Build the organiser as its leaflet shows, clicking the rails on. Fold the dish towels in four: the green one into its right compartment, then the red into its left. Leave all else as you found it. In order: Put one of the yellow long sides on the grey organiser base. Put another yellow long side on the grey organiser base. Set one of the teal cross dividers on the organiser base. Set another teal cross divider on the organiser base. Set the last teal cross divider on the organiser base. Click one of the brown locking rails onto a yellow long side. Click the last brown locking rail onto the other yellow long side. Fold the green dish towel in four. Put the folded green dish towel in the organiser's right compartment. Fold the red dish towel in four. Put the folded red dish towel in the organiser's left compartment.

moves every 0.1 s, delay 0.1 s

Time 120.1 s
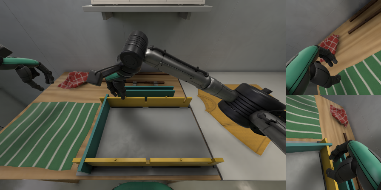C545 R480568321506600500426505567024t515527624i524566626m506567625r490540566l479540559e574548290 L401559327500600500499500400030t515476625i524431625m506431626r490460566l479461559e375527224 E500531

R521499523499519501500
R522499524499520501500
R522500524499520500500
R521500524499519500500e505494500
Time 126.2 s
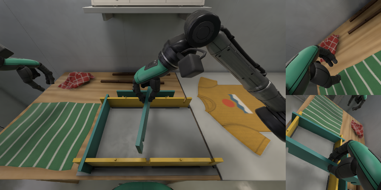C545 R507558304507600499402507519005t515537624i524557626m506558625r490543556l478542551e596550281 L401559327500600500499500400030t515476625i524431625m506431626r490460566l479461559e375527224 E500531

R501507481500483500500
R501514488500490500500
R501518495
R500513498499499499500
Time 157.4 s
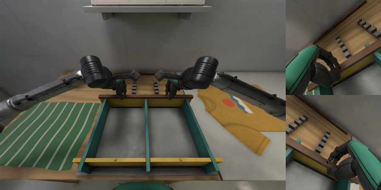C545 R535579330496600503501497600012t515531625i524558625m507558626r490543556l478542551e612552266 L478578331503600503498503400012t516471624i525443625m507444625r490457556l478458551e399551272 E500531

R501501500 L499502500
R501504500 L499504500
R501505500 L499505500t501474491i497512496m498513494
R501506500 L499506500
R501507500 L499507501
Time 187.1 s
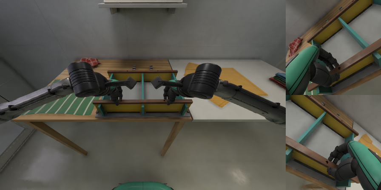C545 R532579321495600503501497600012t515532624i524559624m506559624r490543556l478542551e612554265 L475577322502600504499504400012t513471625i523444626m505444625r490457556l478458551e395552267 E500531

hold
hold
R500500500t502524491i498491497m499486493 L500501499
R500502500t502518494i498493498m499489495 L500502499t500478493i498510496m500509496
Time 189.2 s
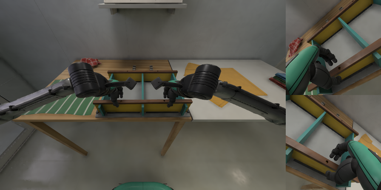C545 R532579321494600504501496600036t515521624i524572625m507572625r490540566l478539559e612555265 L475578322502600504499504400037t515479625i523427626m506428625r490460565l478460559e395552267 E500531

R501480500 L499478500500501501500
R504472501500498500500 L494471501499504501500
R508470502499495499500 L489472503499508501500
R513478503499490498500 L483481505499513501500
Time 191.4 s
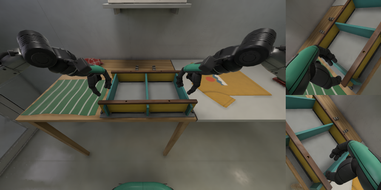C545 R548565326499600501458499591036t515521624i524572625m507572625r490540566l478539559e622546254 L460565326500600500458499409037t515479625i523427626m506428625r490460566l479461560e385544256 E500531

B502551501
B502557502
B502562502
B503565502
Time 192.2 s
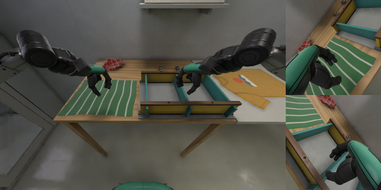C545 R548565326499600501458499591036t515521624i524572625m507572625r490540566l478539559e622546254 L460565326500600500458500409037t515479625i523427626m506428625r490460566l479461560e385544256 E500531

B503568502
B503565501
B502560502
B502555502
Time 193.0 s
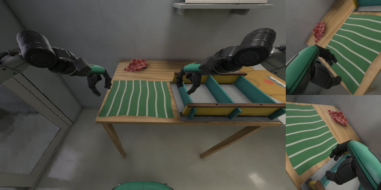C545 R548565326500600501458499591036t515521624i524572625m507572625r490540566l478539559e623546255 L460565326500600500458500409037t515479625i523427626m506428625r490460566l479461560e385544256 E500531

B501519501
B500510500
hold
hold
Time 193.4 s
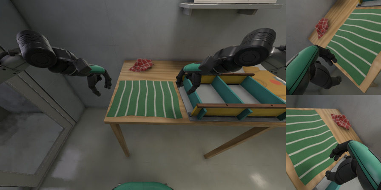C545 R548565326500600501458499591036t515521624i524572625m507572625r490540566l478539559e623546254 L460565326500600500458500409037t515479625i523427626m506428625r490460566l479461560e386544256 E500531

hold
hold
hold
hold
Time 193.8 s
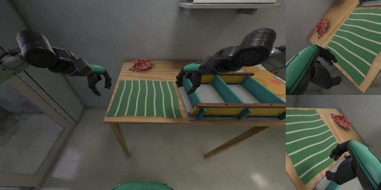C545 R548565326499600501458499591036t515521624i524572625m507572625r490540566l478539559e622546255 L460565326500600500458500409037t515479625i523427626m506428625r490460566l479461560e385544256 E500531

hold
E497500
E481502
E459505
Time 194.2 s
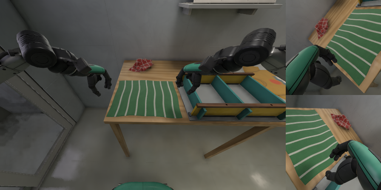C545 R548565326499600501457499590036t515521624i524572625m507572625r490540566l478539559e622546255 L459565326500600500458500409037t515479625i523427626m506428625r490460566l479461560e385544256 E500531

E443507
E448507
hold
hold
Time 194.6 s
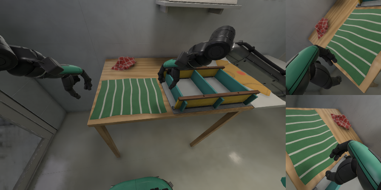C546 R529564333499600501442499581036t515521624i524572625m507572625r490540566l478539559e615545276 L442565317500600500475500403037t515479625i523427626m506428625r490460566l479461560e381544235 E489533

hold
hold
hold
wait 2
R501501497500497500500 L501507499500496500500
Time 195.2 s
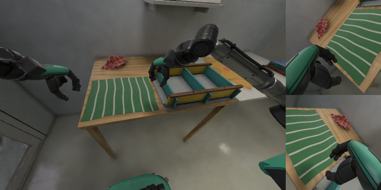C546 R524564335499600501438499578036t515521624i524572625m507572625r490540566l478539559e612545282 L438565314500600500480500402037t515479625i523427626m506428625r490460566l479461560e381544228 E486533

R501502493500493500500 L502516498500492500500
R501504489500488500500 L504527496500486500500
R502506486500484499500 L505534496500483500500
R502510487500483499500 L505536496500485500500
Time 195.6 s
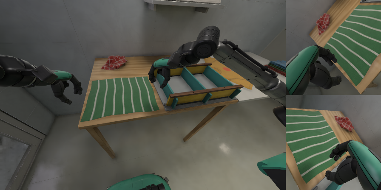C546 R524565332499600500431499572036t515521624i524572625m507572625r490540566l478539559e614545280 L438571313500600500491500400037t515479625i523427626m506428625r490460566l479461560e381545228 E486533

R502514489500484500500 L503535497500488500500
R501523491499490500500 L502530498
R501531493499495500500 L501523499
R500536496 L500512500
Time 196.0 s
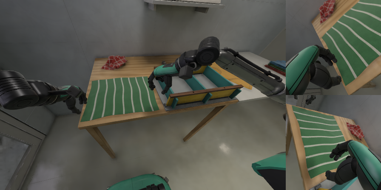C546 R525571327500600500417500556036t515521624i524572625m507572625r490540566l478539559e617544276 L440585312501600500508499400037t515479625i523427626m506428625r490460566l479461560e382551227 E486533

R500535499
R500529500 L500500500
R500521500
R500511500
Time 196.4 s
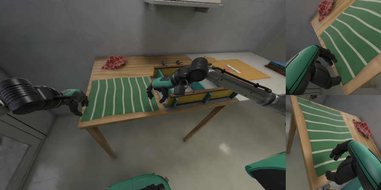C546 R525586326500600500416500555036t515521624i524572625m507572625r490540566l478539559e618547273 L440588312500600500508500400037t515479625i523427626m506428625r490460566l479461560e383552226 E486533

hold
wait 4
L499500499
R500499499
hold
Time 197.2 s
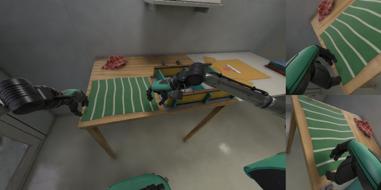C546 R525588326500600500416500555036t515521624i524572625m507572625r490540566l478539559e618548272 L440588312500600500508500400037t515479625i523427626m506428625r490460566l479461560e383551226 E486533

hold
hold
R501505500 L500505500
R502514499 L501513499501499501500
R503521498 L501520498
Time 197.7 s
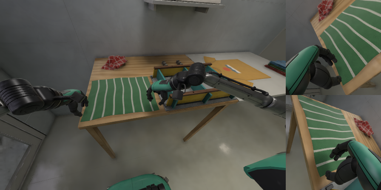C546 R525589326500600500416500555036t515521624i524572625m507572625r490540566l478539559e619548272 L439589312500600500508500400037t515479625i523427626m506428625r490460566l479461560e382552226 E486533

R503524498 L501522498
R502521499 L500520499
R501516500 L500517499
R500511500 L500513499
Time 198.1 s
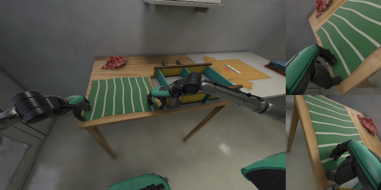C546 R526598326500600500416500555036t515521624i524572625m507572625r490540566l478539559e619549271 L440597312499600501509501400037t515480625i523428626m506428625r490460566l479461560e383554225 E486533

R500510500 L500511499t501498500
R500508501i500501500 L499508500
R500506501t501504500i500499500m500498500r500500499 L499506500i501501499
Rt501509499i500497500m500496500r500500497l501500497 L499505500t502499500m501500500
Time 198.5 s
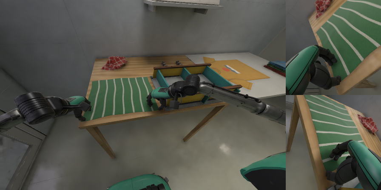C546 R526599326500600500416500555036t514521624i523572625m507572625r490540566l478539559e619550272 L440598312500600501509501400037t514479624i523427626m506428625r490460566l479461560e383555226 E486533

Rt501511498i500496500m500496499
Rt501511498m500496499r500500497
Rt501506500r500500497l501501498
R501505500t500500501m500499501l501501498 L500505500i499500501
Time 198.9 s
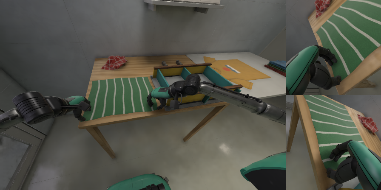C546 R526599326499600500416499555023t515530622i523569624m507568624r490540563l479539556e619549271 L440597312499600501509501400036t515479624i524428625m507428625r490460566l479461560e383554225 E486533

Rt500497501r500500497l500501498 Lm499499500
R501504500500500499500r500501499 L500504500499500500500
Rl500500501 L500503501498500500500
Rt499496501r500501502 Lt502499500
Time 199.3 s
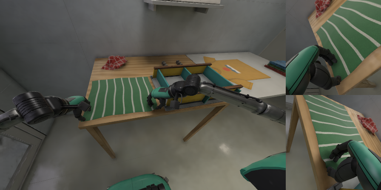C546 R526599326499600501416499555021t516531623i524568625m507567624r490540560l479540554e619549271 L440597312500600500509500400036t515479624i524428626m506428625r490460566l479461560e383554225 E486533

Ri500500501l500499502 Li500499500
Rm500501501r500500502
Rt499496501l500500502 Li501498500
Rr500500502
Lt499500500
hold
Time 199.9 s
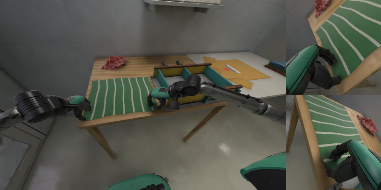C546 R526599326499600501416499555023t515529623i524568625m507567625r490541563l478540557e619549271 L440597312500600500509500400035t516478624i524428625m506427625r490460566l479461560e383555225 E486533

L500504500
Rt500502500i500498500m500499500 Lt499496500i500504500m500504500
R500504499t500506499i500496499m500496499r500500498l501500499
R499504499t501508498i499494498m500495498r500500497l501500498 Lt499496500i500504500m500504500
R498504499t501508498i499494499 Lt500496500i500504500m500504500
R498504500r499500497l500500498 Lt500496500i500504500m500504500
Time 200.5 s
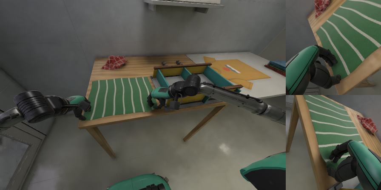C546 R525599326499600501416499555016t515534623i523565624m507563624r490541562l479540556e619549271 L440597312500600500509500400029t515476624i524432625m506431625r490460566l479461560e383555226 E486533

R498503499m500499500l500500498 L500503499t500495500i500504500m500504500
R498504499t500502500i500498500m500498500r500500497l500500498 Lt500495500i500504500m500504500
R498504499i500498500r500501497l500501498 Lt500495500i500504500m500504500
R498504499t500502500m500498500l500501498 Lt500495500i500505500m500504500
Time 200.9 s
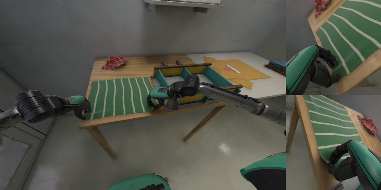C546 R524599326499600501416499555008t516538621i522561624m506561623r490541559l479540554e618550271 L440597311500600499509499400021t515472625i524436625m506436625r490460566l479461560e383555226 E486533

R498504499t500502500i501499500l500501498 L500504501t500495500i500505500m500504500
R497504499t500502500m500498500r500501499 Lt500494500i500505500m500504500
R497504499t500502500i501500501l500501499 L500503500t501494499i500505500m500504500
Ri500500501m500498500r500501499 Lt501493499i500505500m500504500
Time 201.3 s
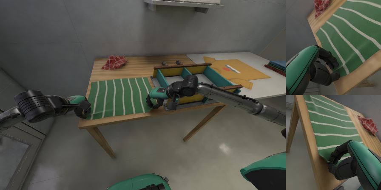C546 R523599326500600501416499555003t516540622i523558623m506559623r490542557l478541551e618551272 L440597312500600499509499400012t514468625i524441625m506441625r490460566l479461560e383555226 E486533

Rt501503499i500500501 Lt501494500i500505500m500504500
Ri500500501m500498500 Li500505500m500504500
R500504499 Lt500495500i500506499m500505500
Rt500503499 Lt500493500i499506499m500505500
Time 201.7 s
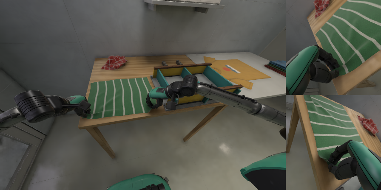C546 R523599326500600501416499555001t516541622i523556623m506557623r490543556l478542551e618551272 L440597312500600499509499400001t515462625i524447626m506446625r490460566l479461560e383555226 E486533

Rt500504499i500500501 Lt500494500i499506499m500505500
R500504499m499498500 Lt500498499m500506499
R500501499 L500502499t500491497i498505498m500504498r500500499l500500499
R501495500t501505499i500499500 L502495498t501486495i497506498m499506497r500500497l500500498
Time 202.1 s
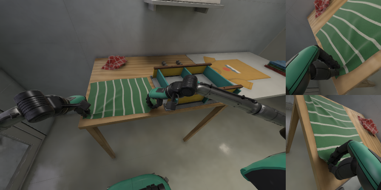C546 R523599326499600501416499555000t515540622i522555624m506557624r490543556l478542551e617551272 L440597312499600499509499400000t515462626i525449626m507448627r490460566l479461560e383555226 E486533

R502485501 L504485497t501482494i497507497m499507496l501500497
R502473501t501505499m500498499 L506473496r500500497
R502465501500501501500i500497499m500497499 L507465495501501500500r500500497l501499497
R502461500501502501500t501505498 L506461496502503499500i498508497r500500497
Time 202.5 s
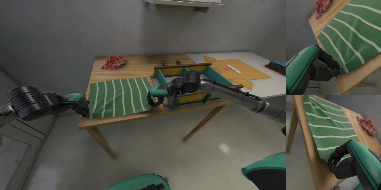C546 R523593325500600501416500555000t515541622i523556625m506556624r490543556l478542551e618549272 L442591310499600499509499400000t514461625i524450626m507449626r490460563l479461557e383554226 E486533

R502458500501504502500 L504460497502506499500r500500497l500500498
R502456500502505502500t501506498 L502457498503508500500r500500497l500500498
R501455500502505503500 L501456499504508500500l500500498
R501454499502505503500 L501455499504508499500r500499498l500499498
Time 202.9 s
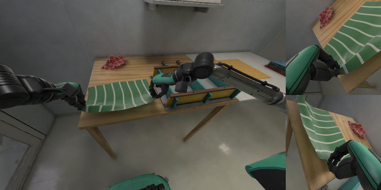C546 R524576326497600503419496559000t515541622i523556625m506556624r490543556l478542551e619545273 L444575309500600503502503400000t515461626i524450626m507449626r491460559l479461554e382549228 E486533

R501454499502506503500 L501456499503509499500l500499498e497484502
R501454499502506502500 L500455499503509499500r499499499
R501454500502505502500 L500455499504509499500r499499499l500499499
R501454500502505503500 L500456499504509499500
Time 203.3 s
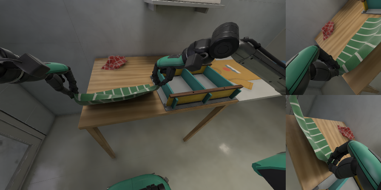C546 R524557326494600507424491565000t515541622i523556625m506556624r490543556l478542551e618542275 L444556309502600508490508401000t515461626i524450626m507449626r490459557l479459552e381543229 E486533

R501454500502505503500 L501456499504509500500r500499499l500499499
R501454500502506503500 L501455499504508500500r500498499
R501459499502505503500e490490514 L501459500504507499500
R500467499501504502500e493490511 L500468500503506499500
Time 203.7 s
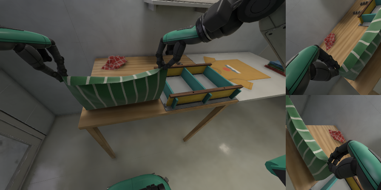C546 R525538326490599510430486570000t515541622i523556625m506556624r490543556l478542551e614539281 L444537309504599514477514404000t515461626i524450626m507449626r490458556l478458551e382539233 E486533

R500479500 L500479499502505500500
R500490500500501500500 L500490500
L500498500
hold
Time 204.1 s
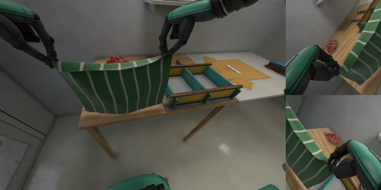C546 R525528326489599512433484573000t515541622i523556625m506556624r490543556l478542551e611536285 L445528308505599516471517406000t515461626i524450626m507449626r490457556l478458551e383536236 E486533

hold
hold
hold
hold
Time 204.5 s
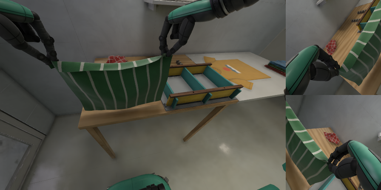C546 R525528326489599512433484573000t515541622i523556625m506556624r490543556l478542551e611536285 L445528308505599516471517406000t515461626i524450626m507449626r490457556l478458551e383536236 E486533

hold
R499506504 L499506504
R498513508 L498513508
R496521514 L497521513
